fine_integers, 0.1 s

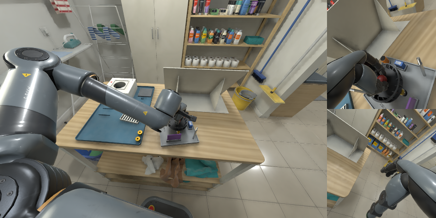R 379 -419 372, 1 0 -100, 100 1 1, 96, tips 17 -13 122, 29 106 123, 6 107 125, -18 107 121. L 484 34 84, -1 0 -100, -98 20 1, 16, tips 17 -30 123, 25 -61 124, 6 -64 125, -13 -40 60. Base. Head 15 45. Camera 128 20 511, 68 18 -71, 25 -97 0
37949,-41859,37213,22112,22228,121,9600,1689,-1275,12192,2906,10601,12348,560,10703,12460,-1797,10681,12107,48377,3402,8383,19860,-24266,-77,1578,1738,-3042,12341,2484,-6143,12361,560,-6396,12453,-1326,-4039,5992,0,0,0,2542,7896

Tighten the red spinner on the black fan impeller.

38027,-41869,37167,22114,22225,102,9600,1682,-1266,12195,2905,10593,12350,560,10697,12462,-1797,10676,12109,48376,3483,8471,13916,-28160,82,62,1738,-4542,11841,2484,-5843,12261,560,-5696,12153,-1326,-4139,5692,2,-4,-3,2549,7896
